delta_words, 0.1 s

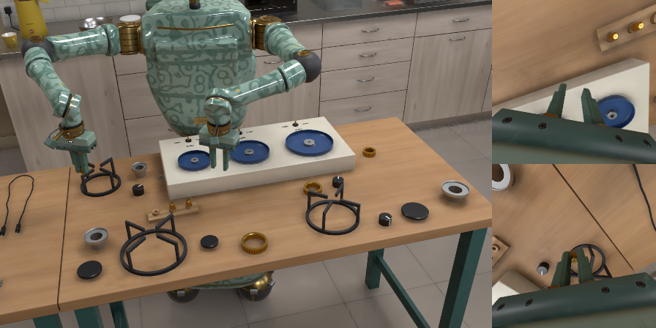R -522 815 1302, 0 100 1, -97 0 26, 13. L -111 833 1326, -5 100 3, -94 -6 33, 28. Base. Camera 947, -2 53 85, 100 4 0

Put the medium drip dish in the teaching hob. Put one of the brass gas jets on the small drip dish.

R right 0 close 13 L left 41 down 4 near 32 tipnear 1 ccw 1 tipright 1 B500500500
